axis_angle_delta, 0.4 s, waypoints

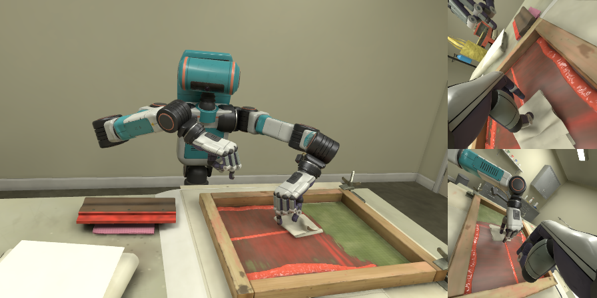R 689 -51 136, 18 30 -94, 50 79 35, 0, tips 21 45 80, 18 50 119, 6 37 87, -9 31 78, -20 32 71. L 743 110 29, 20 7 -98, -19 98 4, 16, tips 15 -23 122, 15 -72 123, 6 -36 87, -8 -31 78, -18 -32 70. Camera 1465 -303 504, -90 26 -34, 24 96 10

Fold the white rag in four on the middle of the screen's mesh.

right position: 0.0 0.1 0.0; thumb: 0.0 0.0 0.0; index: 0.0 0.0 0.0; middle: 0.0 0.0 0.0; ring: 0.0 0.0 0.0; little: 0.0 0.0 0.0
left position: 0.1 0.1 -1.3; rotation: -0.99 -0.12 0.02 1.6; gripper: 1.6; thumb: 0.0 0.0 0.0; index: 0.0 0.0 0.0; middle: 0.0 0.0 -0.1; ring: 0.0 0.0 -0.1; little: 0.0 0.0 0.0
